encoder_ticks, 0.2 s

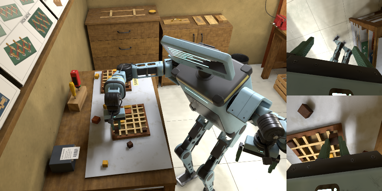R joints 116 35 -80 88 -93 98 -11, 569 -198 87, 0 0 -100, 89 -45 0, 24. L joints 67 98 -3 123 117 -115 65, 300 440 249, 0 -1 -100, 47 -88 1, 110. Torso joints 379. Base. Camera 956 653 1057, -44 -64 -63, -81 58 -3
3373,2448,1137,3048,993,3167,1925,24,2814,3162,2019,3451,3383,738,2785,110,379,0,0,2048

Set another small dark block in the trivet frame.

3373,2447,1137,3043,995,3169,1924,14,2813,3162,2020,3451,3383,738,2785,110,379,0,0,2048
